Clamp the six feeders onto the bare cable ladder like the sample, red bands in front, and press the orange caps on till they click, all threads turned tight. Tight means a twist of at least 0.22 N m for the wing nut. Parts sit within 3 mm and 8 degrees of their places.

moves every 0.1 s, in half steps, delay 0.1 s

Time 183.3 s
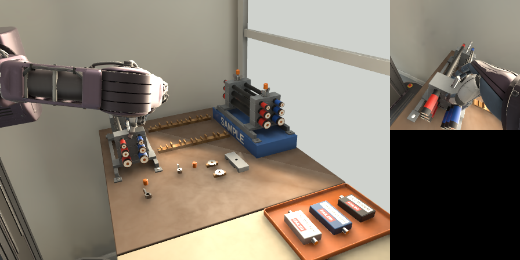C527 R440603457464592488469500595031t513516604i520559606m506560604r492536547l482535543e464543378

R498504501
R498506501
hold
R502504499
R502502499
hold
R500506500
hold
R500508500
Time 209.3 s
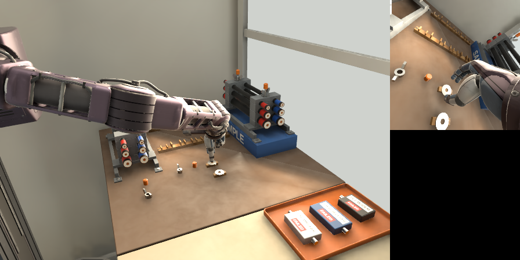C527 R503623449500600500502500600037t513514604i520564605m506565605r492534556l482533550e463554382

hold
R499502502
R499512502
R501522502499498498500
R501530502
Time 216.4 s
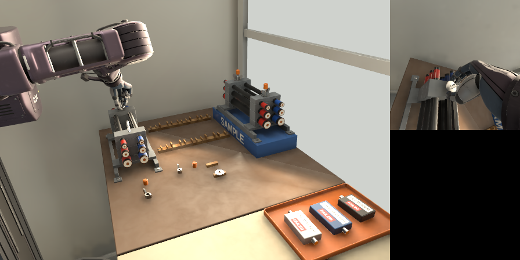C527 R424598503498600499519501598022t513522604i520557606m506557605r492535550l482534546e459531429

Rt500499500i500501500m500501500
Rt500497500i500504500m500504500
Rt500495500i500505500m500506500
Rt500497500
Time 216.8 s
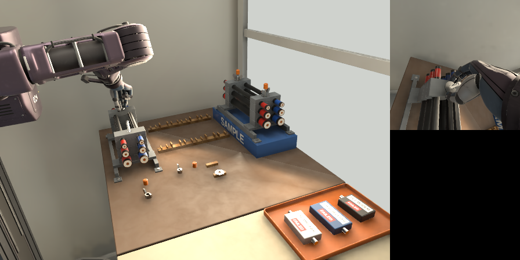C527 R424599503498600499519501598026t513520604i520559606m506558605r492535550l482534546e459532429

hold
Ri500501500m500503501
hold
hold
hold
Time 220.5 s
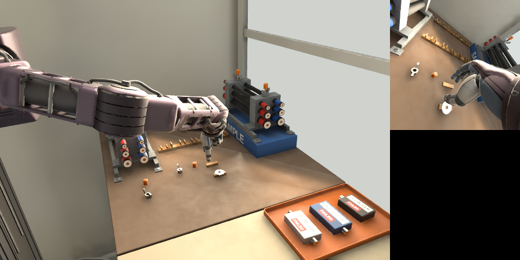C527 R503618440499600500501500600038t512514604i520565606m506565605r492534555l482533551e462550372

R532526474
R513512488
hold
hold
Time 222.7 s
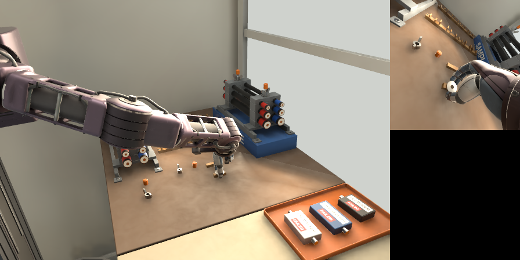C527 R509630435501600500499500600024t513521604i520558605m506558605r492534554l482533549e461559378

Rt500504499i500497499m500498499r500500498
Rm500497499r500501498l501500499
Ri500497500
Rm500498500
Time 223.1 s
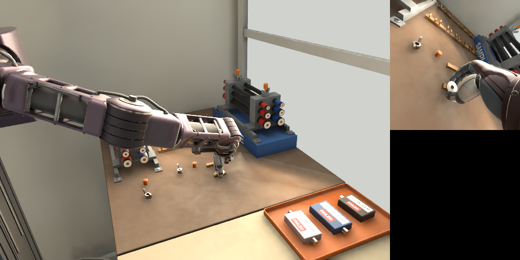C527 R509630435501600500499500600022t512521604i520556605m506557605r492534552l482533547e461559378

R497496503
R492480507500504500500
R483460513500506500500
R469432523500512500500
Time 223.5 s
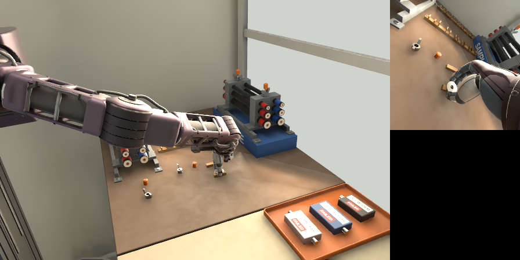C527 R508629436501600500499500600022t512521604i520556606m506557605r492534551l482533547e461559378

R457412531500514500500e502426458
R452396535500518500500t501505499i499497499m500497499l500501499e505412465
R448390538500518500500t501506499r500501499
R450392537501518502500
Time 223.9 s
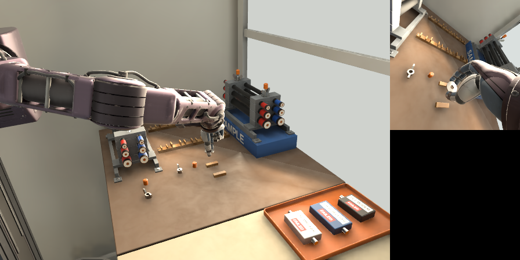C527 R501611441501600499510501599022t513521604i520556605m506556605r492534551l482534546e462546370

R452400535501518502500l500500499
R462422528499514502500r500500499
R473444520499510502500
R484472511
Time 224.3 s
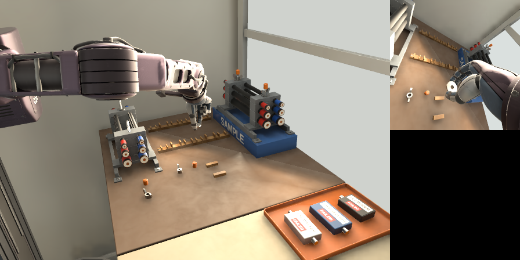C527 R493593447501600499520501598022t513522604i520556605m506556605r492535550l482534545e461531368

hold
hold
R499498502
hold
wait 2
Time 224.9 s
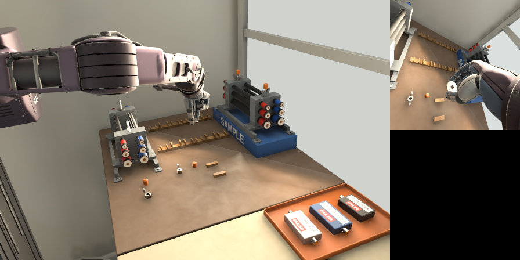C527 R492591448500600499522501598022t513522604i520556605m506556605r492535550l482534545e461529368

hold
R497498503
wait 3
B499500501
B493496508
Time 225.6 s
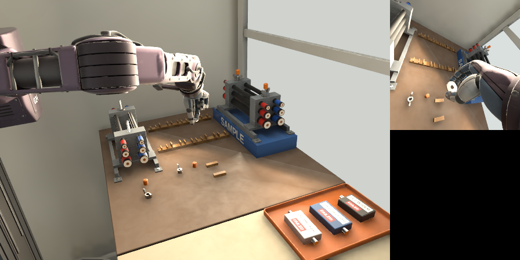C527 R492591448500600499522501598022t513522604i520556605m506556605r492535550l482534545e461529368

B481488521
B467479537
Rt499506499 B457472548
B451469555
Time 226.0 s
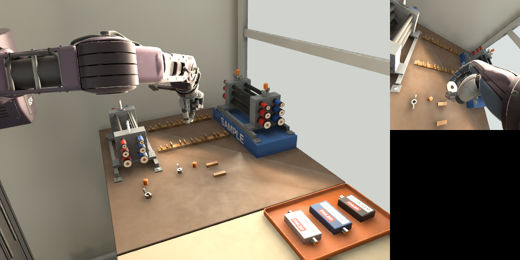C527 R486591450499600499516501599022t513522604i520556605m506556605r492535550l482534545e459529367

B451468555
B455471552
B463476542
B474484530
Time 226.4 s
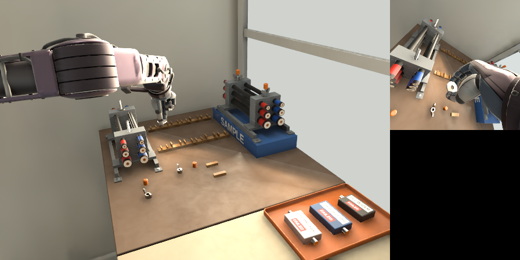C527 R466590449500600499501501600022t512522604i520556605m506556605r492535550l482534545e453529365

B488493513
R502502506500500500500
hold
hold
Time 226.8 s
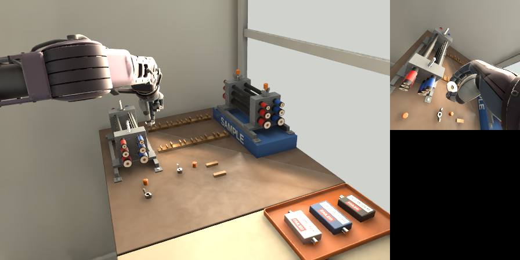C527 R459591448500600499495501600022t512522604i520556605m506556605r492535550l482534545e451529364

hold
hold
hold
hold
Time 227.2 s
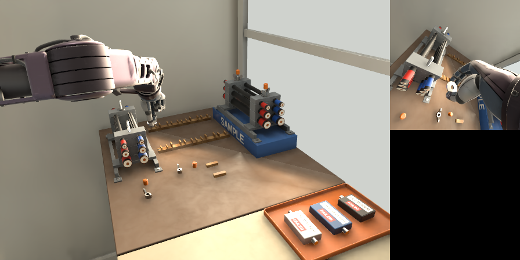C527 R460591449500600499496501600022t512522604i520556605m506556605r492535550l482534545e451529363

R483492507500504500500
R466484512500510500500t501506499
R442474521500518500500
R427470527501524502500
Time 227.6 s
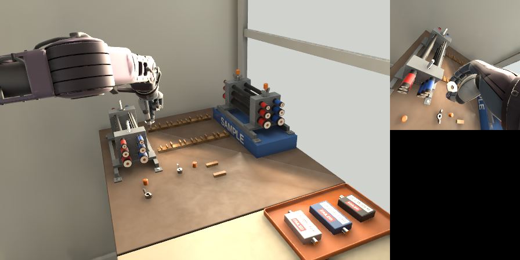C527 R459590449500600499497501600022t512522604i520556605m506556605r492535550l482534545e451527364

R417476530502526501500
R423490529501526502500
R445510520501518502500
R472524510
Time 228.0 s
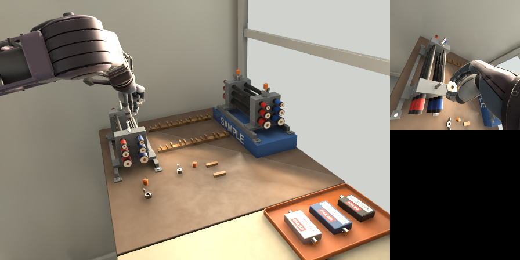C527 R443586455499600500514500599022t512522604i520556605m506556605r492535550l482534545e451521369

R490522503
hold
hold
hold
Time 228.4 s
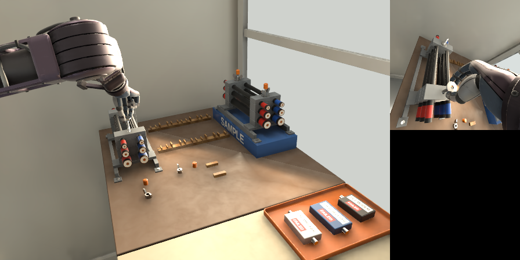C527 R440589456499600500518500598022t512522604i520556605m506556605r492535550l482534545e451523371

R498502501
R498506501
R500510500
R501510502
R499510502
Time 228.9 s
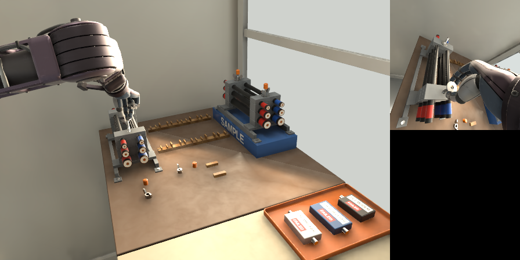C527 R440590456499600500518500598022t512522604i520556605m506556605r492535550l482534545e451524371

R496510501e501502502
R496508501501502498500e501502502
R498504501
hold
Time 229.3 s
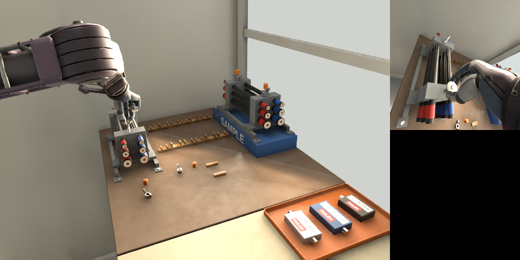C527 R440592456499600500518500598022t512522604i520556605m506556605r492535550l482534545e451525372

hold
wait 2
R496508501
R496516501
R498524501
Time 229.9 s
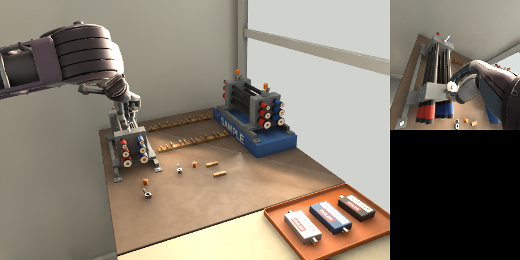C527 R440593456500600501519499598022t512522604i520556605m506556605r492535550l482534545e451525372

R498524501
R498522501
R496518501t501505499i500498500m499498500
R498510501t500502500i500499500m500499500
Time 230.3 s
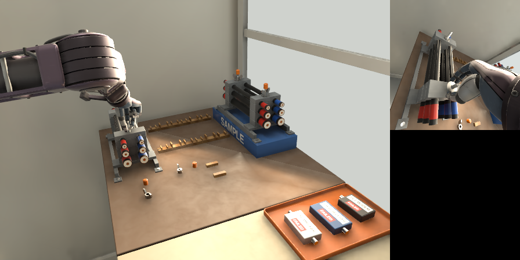C527 R440597456499600501519499598022t512522604i520556605m506556605r492535550l482534545e452529373

Rt500499500i500501500m500501500
Rt500497500i500503500m501503500
Rt500495500i500505500m500505500
Rt500494500i500506500m500506500r500500502l500499502
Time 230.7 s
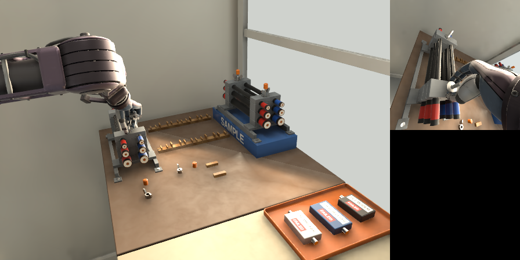C527 R440599456500600501519499598024t513521605i520557606m505557605r492535550l482534545e452530373

Rt500494500m500504500
Rm500502500l501499503
Rt500499500m500501500r500500502
Rt500501500l500499502
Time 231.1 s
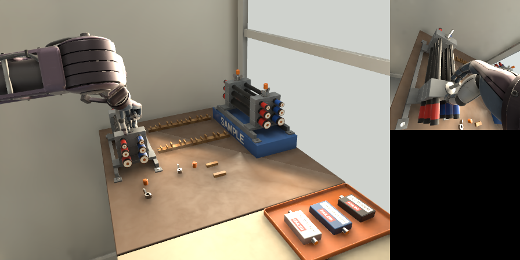C527 R440599456500600501519499598035t512515604i520563606m506562605r492535551l482533547e452530373

Rm500501500r500500502
Rl500500501
Rm499501500r500500502
Rl500501501
R496494501r500499501
R496482501
R496478501m501500500
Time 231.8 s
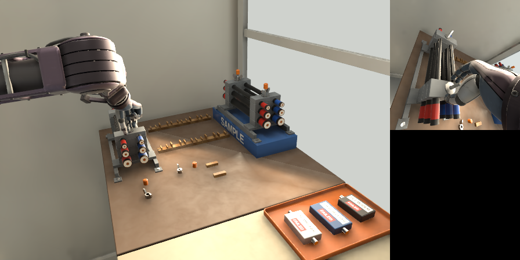C527 R440599456500600501519499598035t513515604i520563606m505563605r492535555l482533550e452530373

hold
R498494501
hold
hold
hold
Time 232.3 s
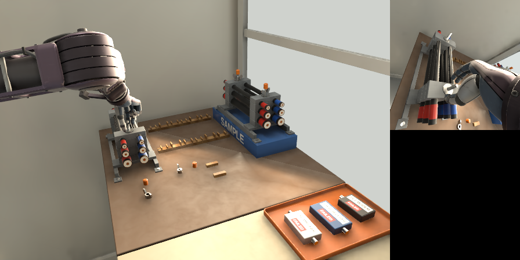C527 R440596456500600501519499598035t513515604i520563606m506564605r492534555l482533550e452528372

hold
R498500501
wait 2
Rt500499500i500501500m500499500
Rt500494501i499507501m499492497
Rt500485501i496517501m499479483
Rt500478500i496522499m499475466
Rt500480498i495518497m500483466
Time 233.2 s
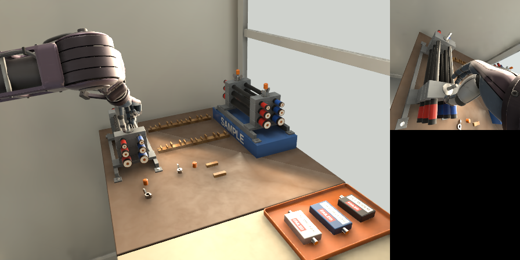C527 R440596456500600501519499598038t512512605i519568606m505559603r492534555l482533550e452528372

Ri497509497m500493477
Ri497503499m501498491
Rm500500495
Ri499501500
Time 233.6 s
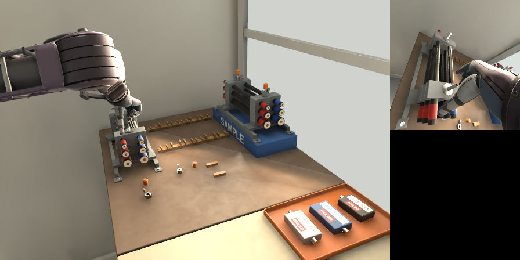C527 R440596456500600501519499598059t512490603i514588604m505536566r492534555l482533550e452528372

R498490501
R498472501
R502452491500502500500t500511501i499489501e494462485
R506436477500510500500i499488501
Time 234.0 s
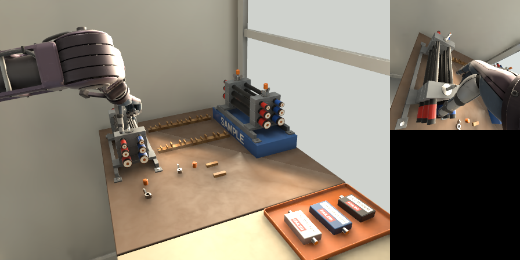C527 R440595456500600501519499598060t512490603i513588604m505537563r492534555l482533550e452527372

R514452456498520501500t500514501i500487501
R522488433498530501500t500512500i500489500
R529530419498536501500t500512500i500488500
R531554414499540498500t500512500i500489500
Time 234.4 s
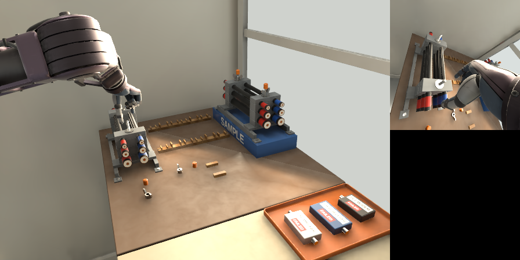C527 R443586449499600501530500595038t513505605i512573606m505537563r492534555l482533550e450521363

R532568416499538498500t500510500i500490500
R529578421499536498500t500508500i500494500
R526586426498534501500t500498500e489550447
R524592433498532501500t501504499i501492498m500500498r500500499l500500499
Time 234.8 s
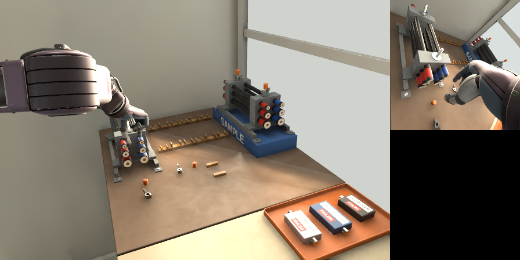C527 R450598432500600501553500585019t512517605i512561606m505537563r492534555l482533550e449532349

R523592437498530501500t500501499i500497499m501500500r500500501l501500500
R521588442499526498500t501507499i501494499m500500499r500500499l501500499
R517574451499522498500i500497500m500500498r500500498l500500498
R512556463499518498500t500504500m500500497l500500498
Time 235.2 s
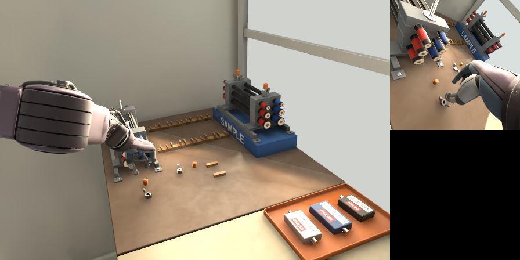C527 R455616420499600500569500572014t513520604i513556604m505536562r492534555l482533550e447542342

R507534479t499498501i499504501m500500502r500500501l500500501
R502514491500504500500m500500502
hold
Rt500499500m500500501
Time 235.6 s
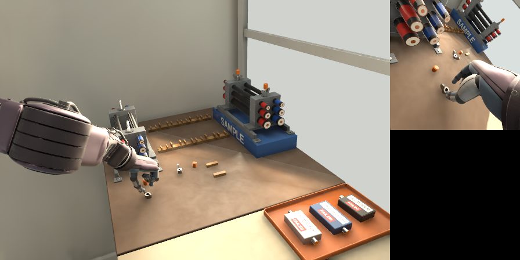C527 R457624414500600500575500567013t513521604i513557605m505536561r492534554l482533549e445546340

hold
R499502502
R499514502
R501526502e503510512
R500534500e503512512
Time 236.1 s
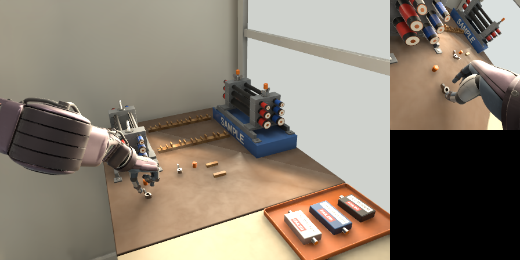C527 R457625414500600500575500566014t513520605i513558605m505536562r492534555l482533550e445547340

R498532501499500498500
R496522501
hold
hold
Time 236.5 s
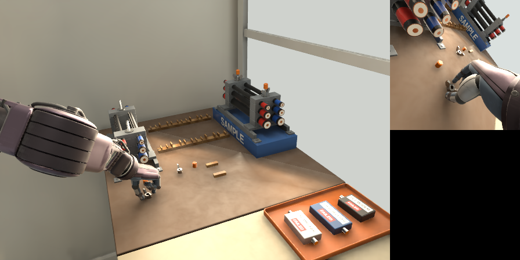C527 R457631414500600500575500566014t513520605i513558605m505536562r492534555l482533550e446549342

Rt500505500i500495500
hold
Rt500505500i500494500
Rt500504500i501494500
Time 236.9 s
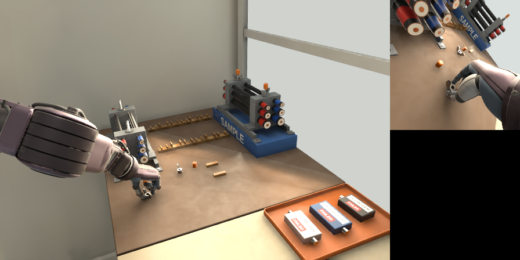C527 R457631414501600500575500566009t513524605i513555606m505536562r492534555l482533550e446549343

Rt500504500i501494500
Rt500505500i501493500
Rt500504499i500495498
Rt501508497i501491496m500500498r500500498l500500499
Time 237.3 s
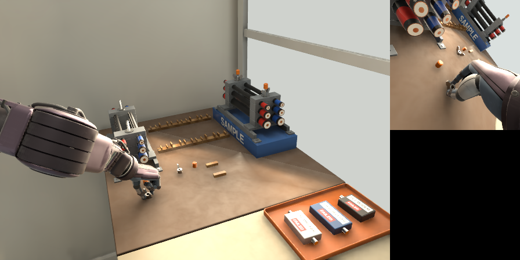C527 R457630415501600500575500566005t513526605i513551607m505536562r492534555l482533550e446549343

Rt501513496i502488495m500500497l500500498
Rt501509497i501492497r500500497
Rt501505498i501496499m500500497l501500498
Rm500500497r500500498l500500498
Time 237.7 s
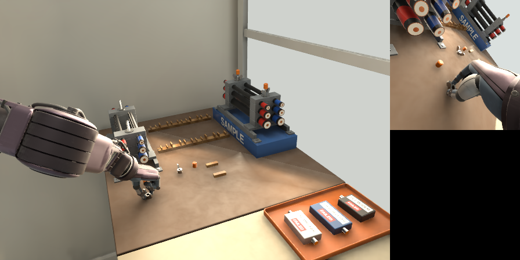C527 R457631414500600500575500566004t513527604i513550605m505536560r492534553l482533548e446549343

Rr500500498
Rm500500498l500500498
R497492505
R494478514t500505499r499501499l500501499
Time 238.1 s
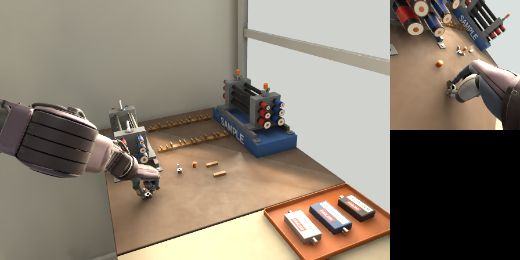C527 R457631414501600500575500566004t513526604i514550605m505536557r492534551l482533546e446549343

R489456526500498500500
R484436538500496500500
R480420547500496500500
R478412554498496499500e516454535
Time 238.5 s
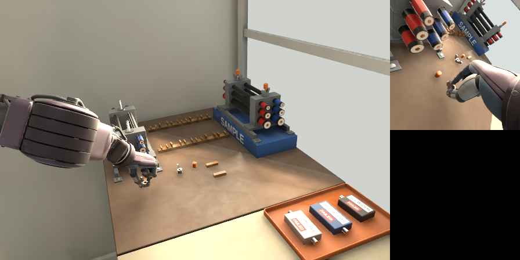C527 R455621420501600500574499568005t513526604i514550605m505537556r491535550l482534545e447547344

R475408557498494499500e516452541
R474406562499494498500e516448547
R471412565500494500500
R471414571500494500500
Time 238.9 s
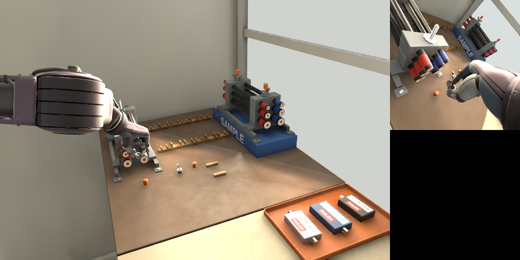C527 R451604431502600499572499570005t513526604i514550605m505537556r491535550l482534545e450538351

R468424576500492500500
R468428582499492498500e505452576
R466438583499492498500e499456584
R465452581499492498500e496464580
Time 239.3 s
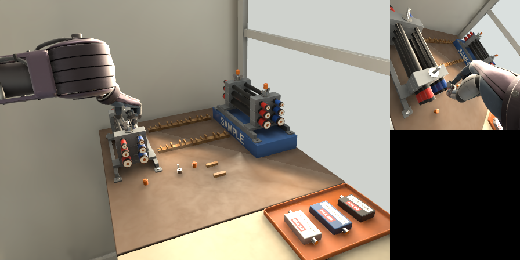C527 R445589445502600499568499573005t513526604i514550605m505537556r491535550l482534545e452529365

R471478567t502505499
R483508540500496500500
R492522517
R497516503
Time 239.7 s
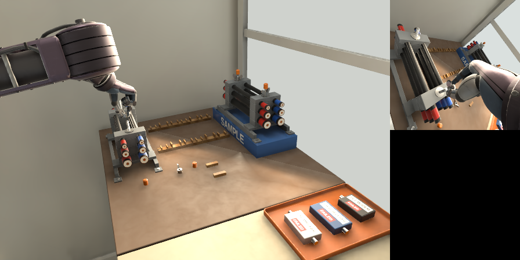C527 R440587456502600499565500576005t514526604i514550605m505537556r491535550l482534545e451525378

hold
R496500501
hold
hold
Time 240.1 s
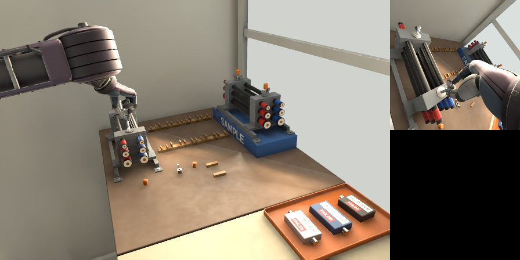C527 R440588457502600499565499576005t514526604i514550605m505537556r491535550l482534545e451526379

R496504501501500496500
R496506499502500493500
R496510499
R498510501
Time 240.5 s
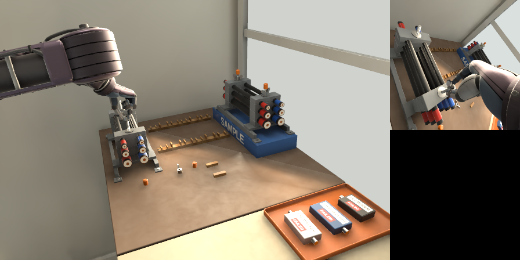C527 R440589457504600499565498576005t514526604i514550605m505537556r491535550l482534545e451527379

R498512501
R498512501
R498512501
R498512501
